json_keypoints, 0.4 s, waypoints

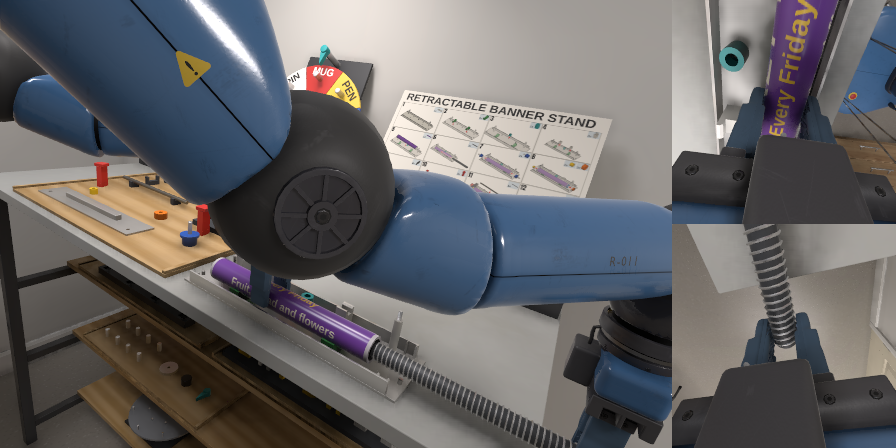R 509 -596 959, 0 0 -100, 100 -3 0, 24. L 520 -172 958, 0 0 -100, -100 3 0, 37. Base. Camera 106 -504 1258, 82 47 -32, 54 -83 15
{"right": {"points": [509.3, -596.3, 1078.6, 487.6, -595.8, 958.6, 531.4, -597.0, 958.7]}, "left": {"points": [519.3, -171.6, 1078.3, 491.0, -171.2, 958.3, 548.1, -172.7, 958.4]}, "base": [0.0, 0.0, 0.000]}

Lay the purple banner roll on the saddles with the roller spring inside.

{"right": {"points": [513.5, -438.8, 1077.2, 497.7, -437.8, 957.2, 529.7, -438.6, 957.2]}, "left": {"points": [519.6, -171.1, 1077.6, 496.9, -171.0, 957.5, 543.0, -172.3, 957.6]}, "base": [0.1, 0.1, 0.000]}
